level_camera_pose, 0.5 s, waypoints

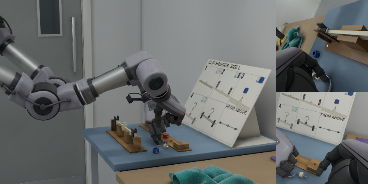R 82 333 1308, -24 88 41, 91 5 42, 9, tips 14 30 125, 22 64 126, 5 43 74, -11 40 66, -27 38 59. L 72 424 1446, 32 95 5, 4 -7 100, 14, tips 15 -26 125, 22 -66 125, 5 -44 74, -11 -40 66, -27 -38 59. Base. Camera 1263, 0 17 98, 100 0 0
R520583577476588541591505542009t500500500i500500500m500500500r500500500l500500500 L518606612532595505504493600014t500500500i500500500m500500500r500500500l500500500 B500500500

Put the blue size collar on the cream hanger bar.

Ri500501500r500500499 L509606612532595505504493600014l500500499
